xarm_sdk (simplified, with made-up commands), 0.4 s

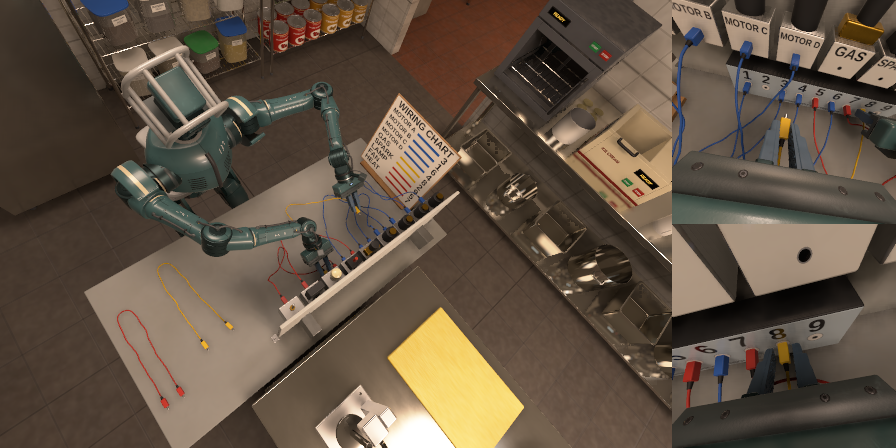R 649 59 71, 72 -13 -68, -18 -98 0, 24. L 571 300 170, 72 -13 -68, -18 -98 0, 13. Base. Camera 724 -316 1267, -13 42 -90, 74 64 19
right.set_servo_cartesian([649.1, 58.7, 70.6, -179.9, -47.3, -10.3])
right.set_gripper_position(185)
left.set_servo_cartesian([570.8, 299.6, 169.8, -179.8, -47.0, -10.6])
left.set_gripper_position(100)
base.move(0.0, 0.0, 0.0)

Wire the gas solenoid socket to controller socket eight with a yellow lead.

right.set_servo_cartesian([601.0, 67.3, 78.6, -179.9, -47.4, -10.3])
left.set_servo_cartesian([570.7, 299.8, 169.9, -179.8, -47.0, -10.6])
left.set_gripper_position(0)
base.move(0.3, 0.1, 0.0)
